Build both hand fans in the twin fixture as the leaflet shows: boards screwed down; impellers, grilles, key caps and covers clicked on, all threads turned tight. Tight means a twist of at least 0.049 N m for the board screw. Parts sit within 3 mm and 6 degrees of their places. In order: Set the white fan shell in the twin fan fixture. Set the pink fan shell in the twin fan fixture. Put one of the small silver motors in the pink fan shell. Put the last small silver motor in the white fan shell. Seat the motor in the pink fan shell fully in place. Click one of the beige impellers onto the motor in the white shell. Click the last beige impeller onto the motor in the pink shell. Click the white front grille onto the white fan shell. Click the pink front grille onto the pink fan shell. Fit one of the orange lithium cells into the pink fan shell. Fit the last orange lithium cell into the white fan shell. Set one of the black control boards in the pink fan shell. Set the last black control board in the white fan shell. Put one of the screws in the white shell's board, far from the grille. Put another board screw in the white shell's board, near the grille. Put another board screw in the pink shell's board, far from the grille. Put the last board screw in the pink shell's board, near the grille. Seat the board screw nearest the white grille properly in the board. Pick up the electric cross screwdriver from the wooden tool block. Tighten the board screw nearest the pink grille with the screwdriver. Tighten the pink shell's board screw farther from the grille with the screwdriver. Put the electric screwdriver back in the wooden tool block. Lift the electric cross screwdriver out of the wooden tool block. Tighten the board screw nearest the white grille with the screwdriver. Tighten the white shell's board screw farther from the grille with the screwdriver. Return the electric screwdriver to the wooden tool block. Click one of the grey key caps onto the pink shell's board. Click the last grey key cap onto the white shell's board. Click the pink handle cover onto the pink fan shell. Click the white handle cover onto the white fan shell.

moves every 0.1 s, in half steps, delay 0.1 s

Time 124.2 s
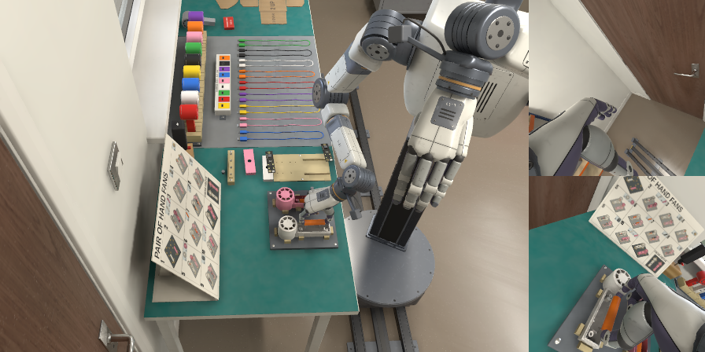C553 R548820442500600500400500496041t515509625i515584625m506545563r490543556l478542551e560764526 L562648361500600500542500591096t515512623i521394624m504394625r487393622l472396602e646636393

R500500500
hold
R500500500
R498504499499502502500
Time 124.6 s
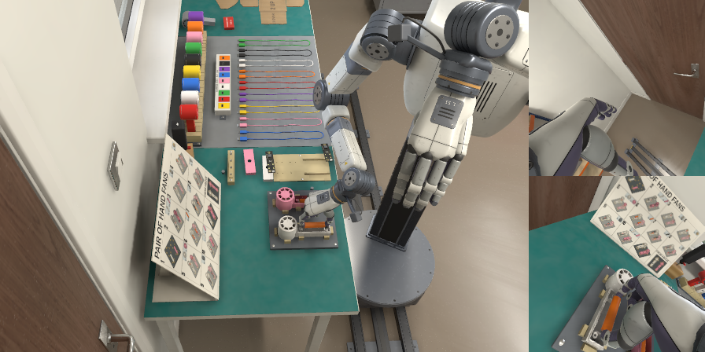C553 R548820442500600500400500496041t515509625i515584625m506545563r490543556l478542551e560764525 L562648362500600500542500591096t515512623i521394624m504394625r487393622l472396602e646636393

R497510497
R497516497500502500500
R498518499500502500500
R498514499
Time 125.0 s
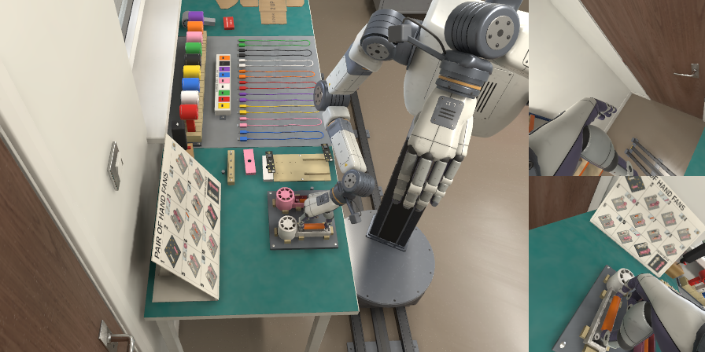C553 R548822441500600500400500497041t515509625i515584625m506545563r490543556l478542551e561765525 L562648361500600500542500591096t515512623i521394624m504394625r487393622l472396602e646636393

hold
hold
hold
Rt501506500i500494500
Rt501500500i500499500
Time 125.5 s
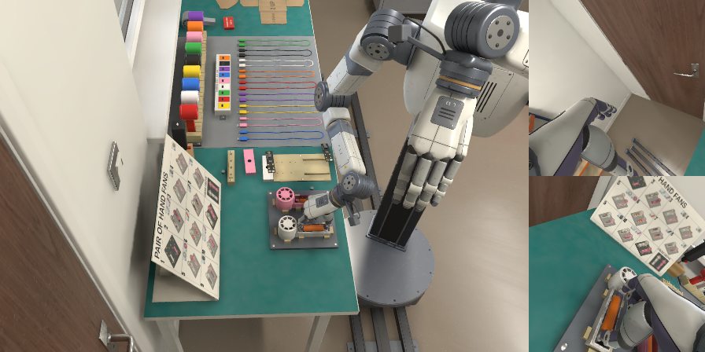C553 R547824441500600500400500497041t515509625i515584625m506545563r490543556l478542551e561765524 L562648361500600500542500591096t515512623i521394624m504394625r487393622l472396602e646636393

Rt500498500i500502500
Rt499498500i500503500
Ri500502500
Ri500502500m500500501
